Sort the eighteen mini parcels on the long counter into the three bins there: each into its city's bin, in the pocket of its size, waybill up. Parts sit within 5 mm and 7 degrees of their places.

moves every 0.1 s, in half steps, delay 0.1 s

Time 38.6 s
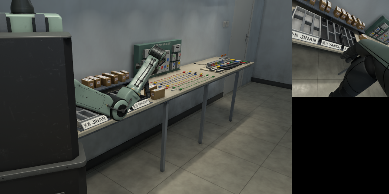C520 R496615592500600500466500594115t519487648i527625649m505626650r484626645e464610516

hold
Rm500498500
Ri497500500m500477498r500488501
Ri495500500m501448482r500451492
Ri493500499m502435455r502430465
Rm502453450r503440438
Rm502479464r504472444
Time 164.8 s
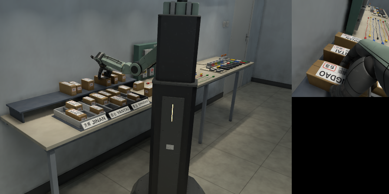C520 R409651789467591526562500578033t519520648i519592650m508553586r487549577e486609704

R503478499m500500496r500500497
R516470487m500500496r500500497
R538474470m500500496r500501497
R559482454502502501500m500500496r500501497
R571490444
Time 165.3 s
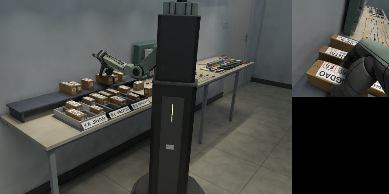C520 R416645783466590527563500578033t519520649i519592650m508553580r487549572e491617700

R575496439m500500497r500501497
R580498439500502500500
R584500438m500501498r500501498
R589500438502502501500
R590498440r500501499
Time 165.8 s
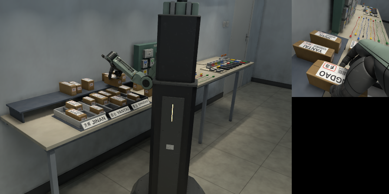C520 R436644767466590528563500577033t519520649i519592650m508554576r487551568e506630690

R592500446
R593500453500502500500
R598500459
R601502466500502500500
R604506474
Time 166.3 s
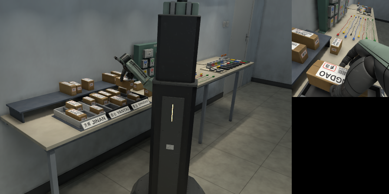C520 R462644754465589529564500577033t519520649i519592650m508554576r487551568e527640679

R598514480502502501500
R583530485
R560544489
R533546493
R511536498
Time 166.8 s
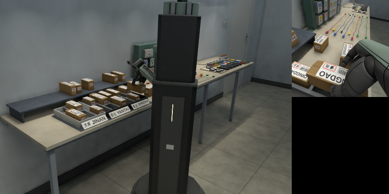C520 R483652749465588530565500576033t519520649i519592650m508554576r487551568e550644667

R503518499
hold
hold
hold
hold
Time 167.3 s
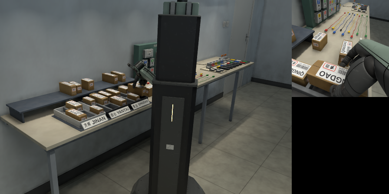C520 R484655749465589531565499576033t519520649i519592650m508554576r487551568e553644665

R500508500501500503500
R500518500503500503500
R500520500
R501518498
R503516497
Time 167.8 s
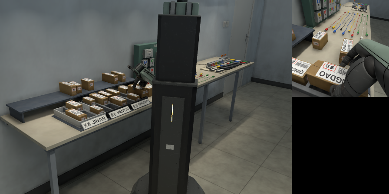C520 R484659749464588532565499576033t519520649i519592650m508554576r487551568e555644664

R506516496
R503524499498500499500
R497534501495500496500
R494534504496500494500
R496528505498500495500
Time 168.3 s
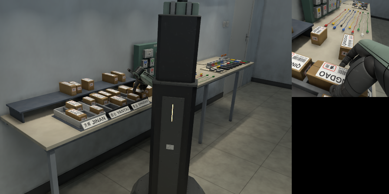C520 R484666749465589530565500576033t519520649i519592650m508554576r487551568e557643663

R497514501
R500504500498500499500
hold
hold
R498498499t500507499i501492499
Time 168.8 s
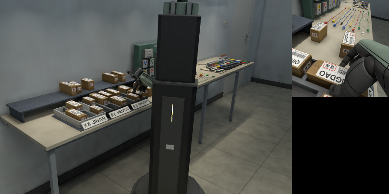C520 R484669749467590529565500576033t520521649i519592650m508554576r487551568e556643664

Rt500502500i500497500
Rt500499500i500501500
R500494500
R498482499t500499500
R496470505t500498500i501500500
R486460525t500496500i500502500
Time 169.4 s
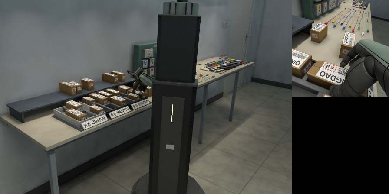C520 R484668749467590529565500576035t519520649i519595650m508554576r487551568e555644664

R472456545m500499503r500499503
R459460566m500499508r500499506
R451464577m500498509r500499506
R448466583500502500500m500499508r500499507
R448468585i501500500m500500506r500499506
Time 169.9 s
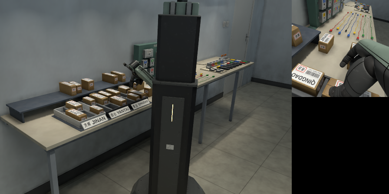C520 R475657763467590528565500576039t519516649i519597650m508552583r487550573e540643675

R448468585r500499505
R447468582
R446468584500500500500m500500501r500499501
R446468584
R448468585500502500500
